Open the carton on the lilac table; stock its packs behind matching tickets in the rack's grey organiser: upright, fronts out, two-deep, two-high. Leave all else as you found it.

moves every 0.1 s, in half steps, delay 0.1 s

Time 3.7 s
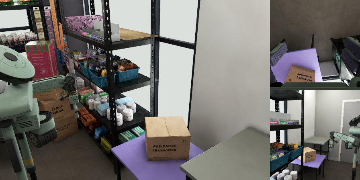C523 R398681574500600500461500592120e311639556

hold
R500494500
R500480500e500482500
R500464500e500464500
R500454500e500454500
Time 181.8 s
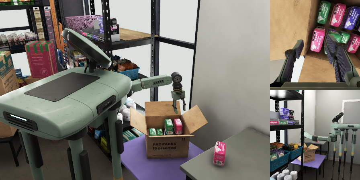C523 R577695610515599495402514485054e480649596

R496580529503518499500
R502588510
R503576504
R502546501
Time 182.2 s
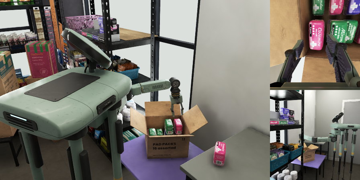C523 R576709615514599495401514497054e480656597

R501520498
hold
hold
hold
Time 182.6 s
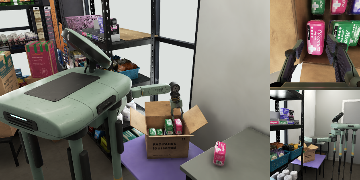C523 R576715615514599495401514497054e480659597

R502518501
R503536499
R503542499
R501536498
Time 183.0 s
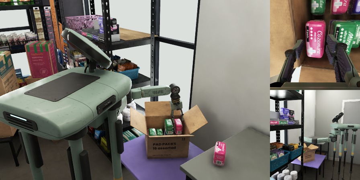C523 R577721615514599495401514497054e480662596

R500532500e501522498
R500532500e499526497
R500532500e501518498
R498530499e503514499
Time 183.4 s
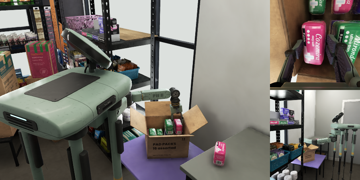C523 R577727615515599495401514497054e480665596

R498520499
hold
hold
hold
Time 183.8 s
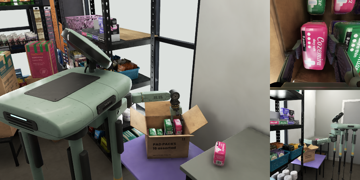C523 R577730615514599495401514497054e480667596

R500500500500500500497
R500500500500500500496
R500500500500500500490
hold
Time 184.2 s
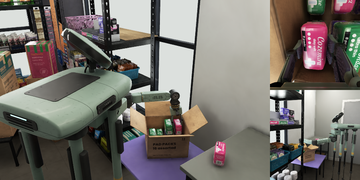C523 R577730615514599495401514497049e480667596

hold
hold
hold
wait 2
R497484501
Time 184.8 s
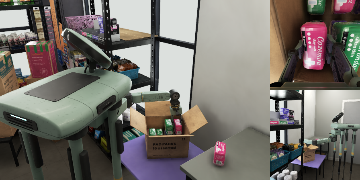C523 R577730615514599495401514497045e480667596

R496458500
R491432500499500502500
R488416501
R487404500500502504500
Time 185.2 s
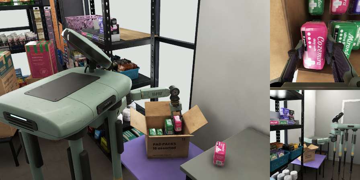C523 R575718615514599495401513497045e479661597

R487394500500502504500
R485388499500500504500
R485388499499498506500
R490400488499492506500
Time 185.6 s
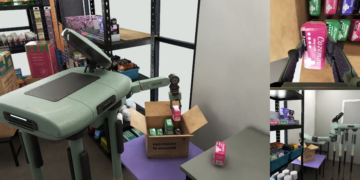C523 R572697615511599495401511497045e478651597

R500414469500482504500
R507442452499474502500
R515464440500466500500
R518480438500462500500
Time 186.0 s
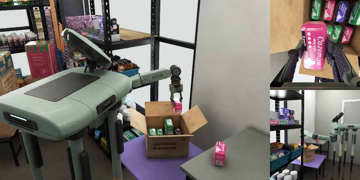C523 R572681608509600496402508482045e480641596

R519484436499462502500
R519484436499462502500
R519484436500462500500
R518484438498462499500e520490492
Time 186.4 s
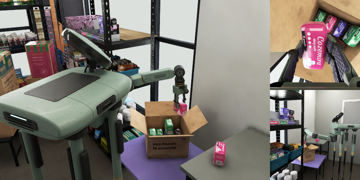C523 R577677592509600500413508452045e483636594

R518482438498462499500
R518482438500462500500
R518482438500464500500
R518484438498462499500
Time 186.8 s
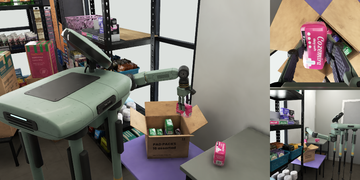C523 R581674580509600502427508432045e487634592

R519484436498462499500
R518484438500462500500
R519482436500462500500
R519482436500462500500
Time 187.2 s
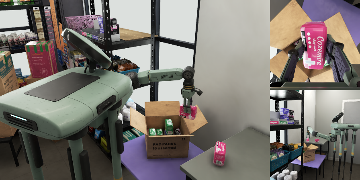C523 R585671567509600504449508414045e493629588

R518482438500462500500
R518482435500462500500
R517482437500462500500
R518484438498462499500
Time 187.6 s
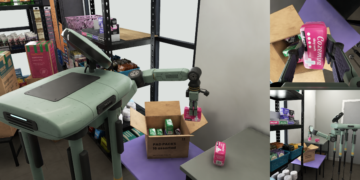C523 R589667553507599507475509404045e501624582

R519482436498462499500
R519482436500462500500
R519482436500462500500
R518482435500462500500
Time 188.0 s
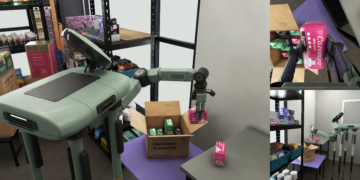C523 R593663539505600509503508400045e509619574

R517484437500462500500
R518484438500462500500
R519482436498462499500
R518484438500462500500
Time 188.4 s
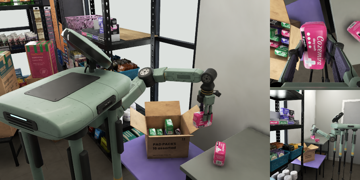C523 R597660525502600510531508405045e517615565

R518486435500462500500
R519490436501462498500
R519492436501462498500
R518496435500462500500
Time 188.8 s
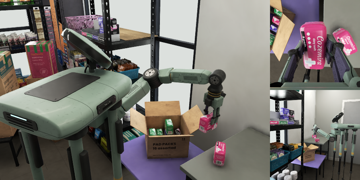C523 R601657512500599510556508418045e524613554

R517500437498464499500
R518500438498462499500
R519500436500462500500
R518500435500462500500
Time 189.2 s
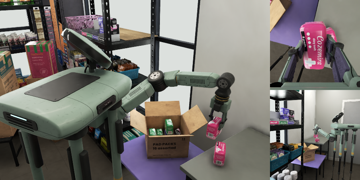C523 R605657496497600509579508439045e532613538

R518500435500462500500
R515512449500470500500
R510532467501480498500
R505540485
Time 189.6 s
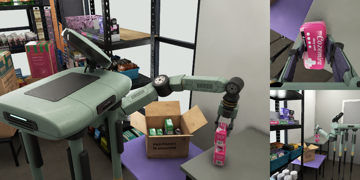C523 R608660485495599509591509458045e537615529

R503534495498498499500
R500520500
R500508500500500500500
R500500500
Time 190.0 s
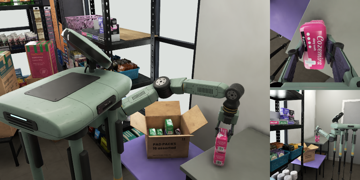C523 R608665485495600508591508459045e537617530

hold
R500500500500500500540
R500500500500500500540
R500500500500500500540
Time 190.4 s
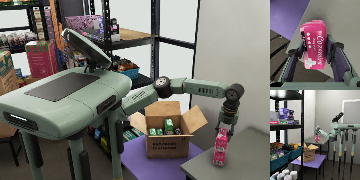C523 R608665485495600508591508460048e537617530

R500500500500500500540
R500500500500500500540
R500500500500500500540
R500500500500500500540
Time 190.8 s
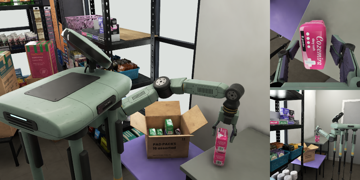C523 R608665485495600508591508460078e537617530

R500500500500500500537
hold
hold
hold
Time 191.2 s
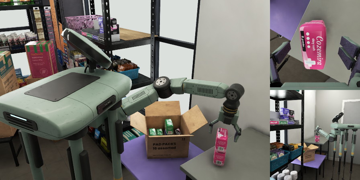C523 R608665485495600508591508460113e537617530

hold
hold
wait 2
R500482500
R500452500
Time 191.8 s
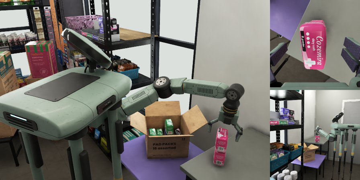C523 R608665485495600508591508460119e537617530

R497442501502506496500
R495452502503518490500
R490470506505528487500e483482529
R488488505504532484500e486498545
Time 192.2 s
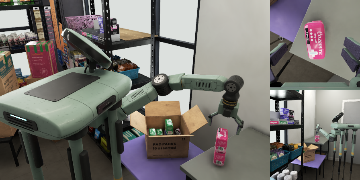C523 R607654485500600510588505452119e535613528

R491502504504532484500e488510550
R491504504504532484500e491516549
R491504504504532484500e489512548
R490502506505532482500e487512547
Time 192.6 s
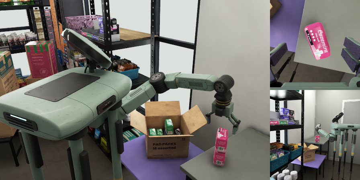C523 R605654486515598511573496432119e532614538

R491504504505532482500e490520546
R491504504504532484500e489522544
R491504504505534485500e483514543
R490502506505534485500e484518541
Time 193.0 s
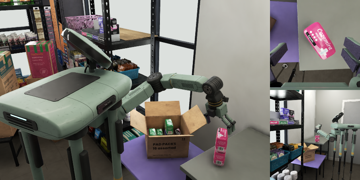C523 R603654487530595509554491416119e530617549

R489502503504532484500e489532544
R491504504504532484500e489536544
R491504504505532482500e483526543
R489502503505532482500e476518542
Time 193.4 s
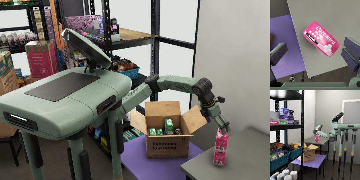C523 R601655488543590503531489405119e527623558

R489502503504532484500e477520540
R489502503504534484500
R491504504504532484500
R491504504506532483500
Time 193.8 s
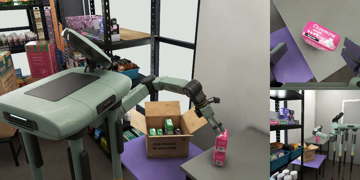C523 R599655489555583493502490401119e520628569

R489502503506532483500
R489502503504532484500
R488504505504532484500
R489506503505532482500
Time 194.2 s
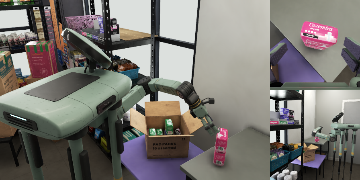C523 R597656490562577483480494402119e516633574

R492526503502530479500
R496554503498524474500
R500578500492514471500
R503594499489506472500
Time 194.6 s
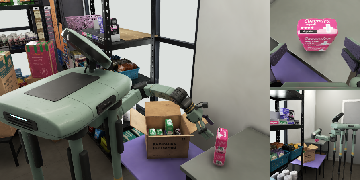C523 R595664490570565471461500408119e509644583

R502586496489502477500
R502570496490500479500
R501542498493500487500
hold
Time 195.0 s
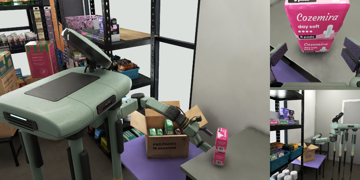C523 R596680490579551465460500408119e503665587

hold
R503500499
R520506488500496500500
R538512479500492500500
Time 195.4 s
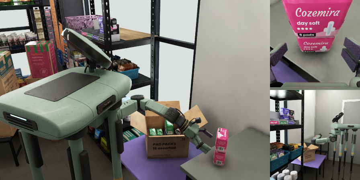C523 R596681489579550465460500408119e502668587

R546514476
R544510480
R539508484501498498500
R534508486
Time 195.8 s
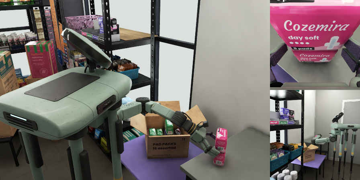C523 R606684485580550468463500407119e510670581

R522506491
hold
hold
hold
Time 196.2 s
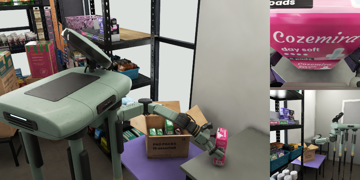C523 R610685483581550468464500407119e514671578

R500500500500500500466
hold
hold
hold
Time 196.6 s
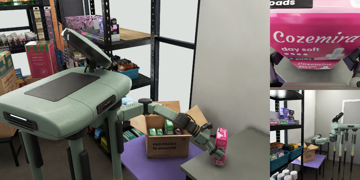C523 R610685483581550468464500407110e514671578

hold
hold
hold
hold
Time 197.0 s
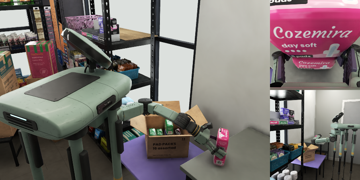C523 R609685483581550468464500407087e514671578

hold
hold
R500480500
R500456500
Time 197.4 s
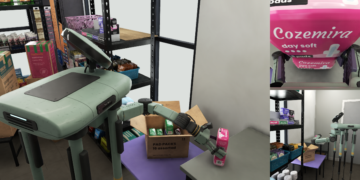C523 R609684483581550468464500407087e514671578

R500438500
R497428501e505448503
R485420508500502500500
R466414518500504500500
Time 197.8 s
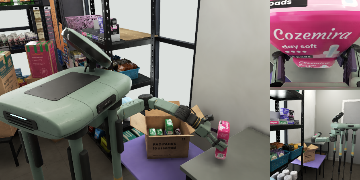C523 R609671483581550468463500407087e515663579

R443432532500508500500
R425446541498510499500
R416456547498512499500
R416460547498512499500
